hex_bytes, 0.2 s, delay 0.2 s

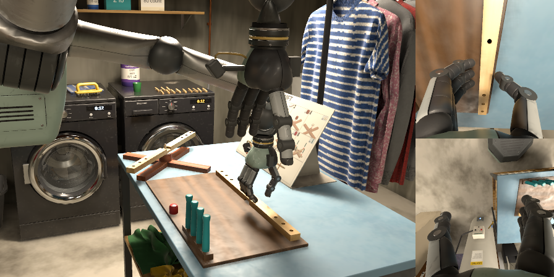R 92 201 666, 0 100 0, -37 0 93, 126, tips 0 -75 145, 23 74 147, 0 74 147, -23 74 147. L 164 516 1169, 0 100 1, 93 0 37, 37, tips 0 28 145, 23 -26 146, 0 -27 147, -23 -26 147. Base. Camera 580, 1 29 96, 100 -2 0

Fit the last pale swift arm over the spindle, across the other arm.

80080080080080080000080080080080080080080080080080080080082382C89C800800800B51800800800800800800800800800800800800800800800
